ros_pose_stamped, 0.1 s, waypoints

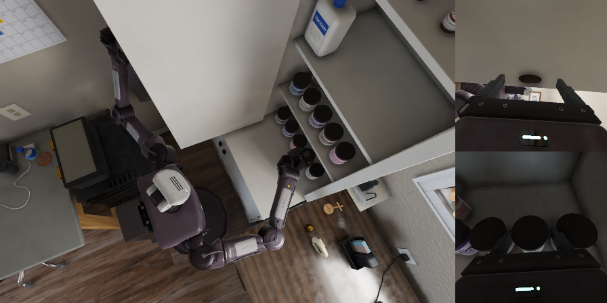R 744 -4 81, 78 4 -62, 6 -100 0, 79. L 174 466 575, 39 -92 0, 0 -1 100, 110. Camera 210 -175 1384, 12 27 -96, 91 -41 0
right_pose: {position: {x: 0.7437, y: -0.0045, z: 0.0806}, orientation: {x: -0.899, y: -0.025, z: -0.437, w: 0.012}}
right_gripper: {position: 0.0790}
left_pose: {position: {x: 0.1736, y: 0.4659, z: 0.5752}, orientation: {x: 0.695, y: 0.140, z: 0.142, w: 0.691}}
left_gripper: {position: 0.1100}

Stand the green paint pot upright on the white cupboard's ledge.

right_pose: {position: {x: 0.7459, y: -0.0041, z: 0.0803}, orientation: {x: -0.899, y: -0.025, z: -0.437, w: 0.012}}
left_pose: {position: {x: 0.1739, y: 0.4662, z: 0.5750}, orientation: {x: 0.695, y: 0.140, z: 0.142, w: 0.691}}
